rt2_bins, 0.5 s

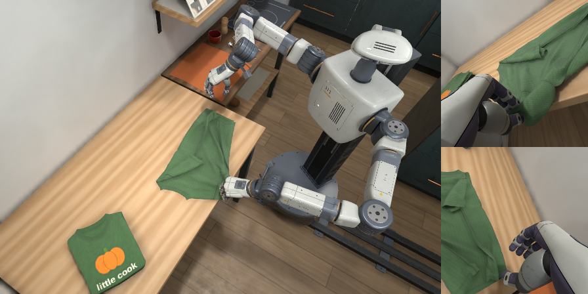R 493 -284 998, -6 2 -100, 95 -30 -6, 34, tips 15 22 125, 21 72 126, 4 72 125, -12 72 122, -27 74 109. L 630 58 840, 10 -19 -98, -68 70 -21, 0, tips 15 -39 125, 22 -53 126, 4 -52 126, -13 -47 122, -28 -49 109. Base. Camera 981 457 1917, -33 -46 -83, -87 50 7

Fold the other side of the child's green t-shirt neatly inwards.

0 114 131 124 127 129 123 164 128 128 128 128 128 128 128 128 128 128 128 128 128 128 128 128 128 128 128 128 128 255 128 128 128 128 128 128 128 128 128 128 128 128 128 128 128 128 128 128
